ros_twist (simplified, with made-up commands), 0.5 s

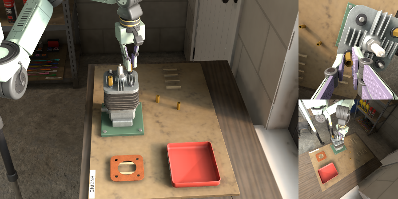R 627 73 239, 0 -1 -100, -95 -31 0, 12. Base. Camera 593 -1036 1005, 7 76 -64, 100 -7 2

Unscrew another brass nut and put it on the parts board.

twist: {linear: {x: 0.000, y: 0.000, z: 0.002}, angular: {x: 0.00, y: 0.03, z: 2.12}}
gripper: {position: 0.000}
cmd_vel: {linear: {x: 0.000, y: 0.000}, angular: {z: 0.000}}
